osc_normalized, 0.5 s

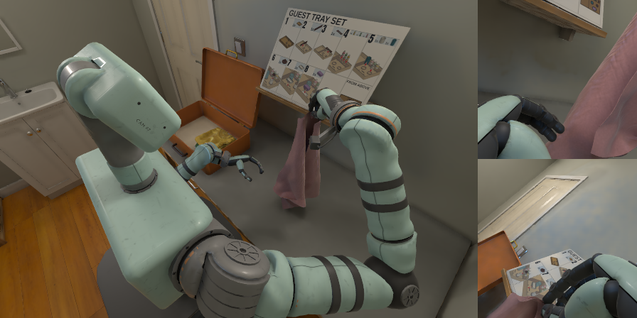R 440 -84 502, 34 51 -79, 43 66 61, 0, tips 14 36 102, 19 48 105, 4 44 104. L 360 57 195, 0 -91 -41, -100 0 0, 45, tips 13 -10 105, 18 -68 106, 4 -68 105. Base. Camera 3 -339 836, 41 56 -72, 76 -64 -7

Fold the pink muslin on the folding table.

[0.000, 0.000, 0.000, 0.000, 0.000, 0.000, 1.00, 0.000, 0.000, 0.000, 0.000, 0.000, 0.000, 0.000, 0.000, 0.000, 0.000, 0.000, 0.000, 0.000, 0.000, 0.000, -0.12, 0.000, 0.000, 0.000, 0.000, 0.000, 0.000, 0.000, 0.000, 0.000, 0.000, 0.000, 0.000]
